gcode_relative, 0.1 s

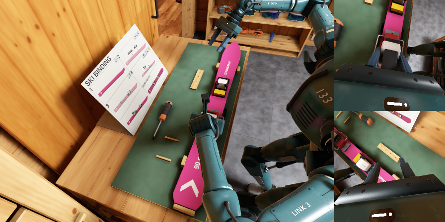R 471 -324 168, 41 49 -76, 77 -64 0, 54. L 399 56 98, 1 -67 -74, -100 -2 0, 46. Base. Camera 338 536 745, 28 -57 -77, -93 -36 -7

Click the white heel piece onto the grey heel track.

T2 G91 G1 X-1.0 Y-0.4 Z-4.4 A-0.7 B0.0 C-0.1 S35.8
